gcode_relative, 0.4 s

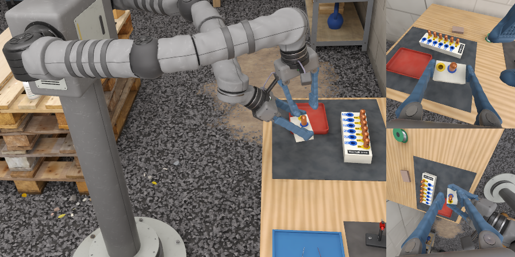R 756 -121 224, 17 14 -98, -84 -50 -22, 34. L 751 -56 119, 75 27 -61, 30 -95 -6, 79. Camera 823 -1172 925, -28 76 -59, 96 28 -9

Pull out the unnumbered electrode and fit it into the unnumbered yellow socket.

T1 G91 G1 X-7.7 Y17.1 Z-11.3
T2 G91 G1 X-0.9 Y-9.6 Z15.6 A2.3 B-1.7 C-4.6 S69.4
